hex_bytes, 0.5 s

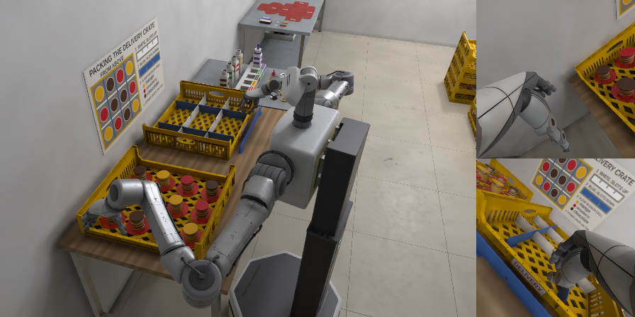R 74 1144 1813, -25 97 0, -97 -25 -1, 16, tips 16 35 134, 26 67 136, 7 67 136, -11 44 71. L -404 1001 862, 0 100 0, 95 0 -30, 104, tips 9 10 133, 25 -112 135, 6 -113 135, -11 -113 131. Base. Camera 2032, 2 63 78, 100 -2 0

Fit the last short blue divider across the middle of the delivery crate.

81565D96E5D26E3B23D93800800800800800800800800800800800800800800800800800800000800800800800800800800800800800800800800800800
